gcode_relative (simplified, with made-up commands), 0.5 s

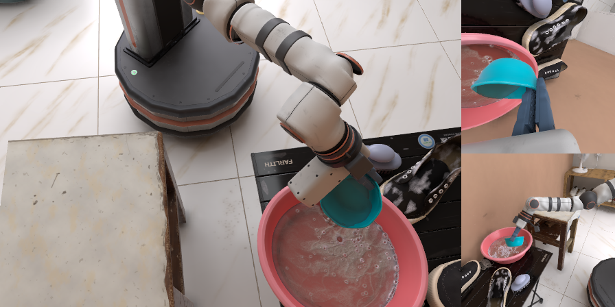R 673 -275 623, 63 28 -72, 23 82 52, 5. Camera 602 -609 1183, -24 36 -90, 81 59 3

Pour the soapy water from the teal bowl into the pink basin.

G91 G1 X1.5 Y-21.5 Z14.1 A15.6 B-2.5 C-7.4 S0.4
